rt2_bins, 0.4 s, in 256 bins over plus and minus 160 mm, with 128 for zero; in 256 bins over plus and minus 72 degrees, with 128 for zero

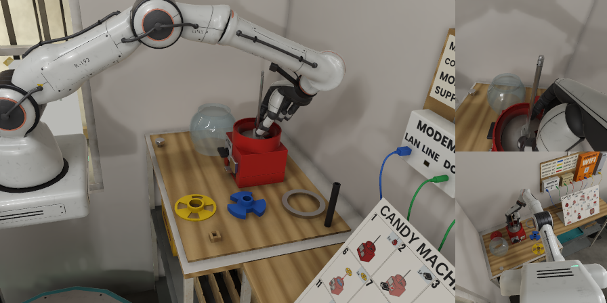R 677 88 174, -42 13 -90, 30 95 0, 22, tips 22 36 177, 22 97 178, 9 62 105, -14 57 94, -30 56 84. Base. Camera 248 -882 701, 28 81 -51, 95 -30 5

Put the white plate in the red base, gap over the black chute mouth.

0 135 119 142 128 128 107 214 128 128 128 128 128 128 128 128 128 128 128 128 128 128 128 128 128 128
